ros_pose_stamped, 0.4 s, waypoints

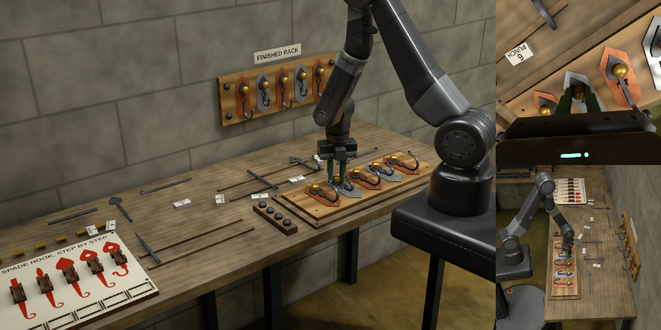R 442 8 845, 1 0 -100, -59 -81 -1, 24. Base. Camera -457 1108 1572, 69 -58 -43, -66 -75 -5
pose: {position: {x: 0.4416, y: 0.0085, z: 0.8453}, orientation: {x: -0.951, y: 0.308, z: -0.004, w: 0.002}}
gripper: {position: 0.0239}
base: {forward: 0.0000, left: 0.0000, turn_left: 0.000}

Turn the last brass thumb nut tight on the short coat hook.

pose: {position: {x: 0.4416, y: 0.0087, z: 0.8447}, orientation: {x: -0.698, y: 0.716, z: 0.001, w: 0.004}}
gripper: {position: 0.0210}
base: {forward: 0.0000, left: -0.0001, turn_left: 0.000}
